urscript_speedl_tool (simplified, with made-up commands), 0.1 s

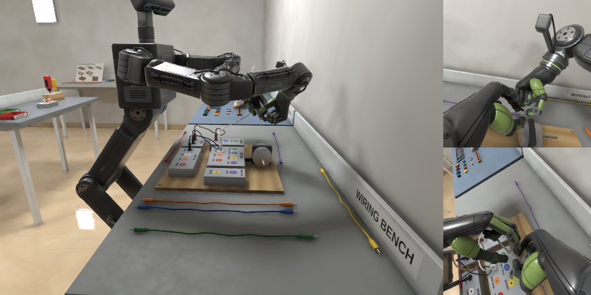R 144 239 1014, -81 59 6, 48 59 65, 2, tips 18 34 107, 19 56 108, 7 45 63, -10 42 56, -22 42 51. L 144 217 1034, 25 71 -66, -95 4 -31, 23, tips 15 -28 124, 24 -66 125, 7 -65 125, -10 -40 66, -21 -39 59. Base. Camera 407, 0 33 94, 100 0 0

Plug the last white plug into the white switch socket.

right: speedl(in_tool([0.000, 0.000, 0.000, 0.00, 0.00, 0.00]), a=5)
right: rq_move(254)
right: set_thumb([0.000, 0.000, 0.000])
right: set_index([0.000, 0.000, 0.000])
right: set_middle([0.000, 0.000, 0.000])
right: set_ring([0.000, 0.000, 0.000])
right: set_little([0.000, 0.000, 0.000])
left: speedl(in_tool([0.000, 0.013, 0.011, 0.02, 0.19, 0.01]), a=5)
left: rq_move(195)
left: set_thumb([0.000, 0.000, 0.000])
left: set_index([0.000, 0.000, 0.000])
left: set_middle([0.000, 0.000, 0.000])
left: set_ring([0.000, 0.000, 0.000])
left: set_little([0.000, 0.000, 0.000])
set_base([0.000, 0.000, 0.00])
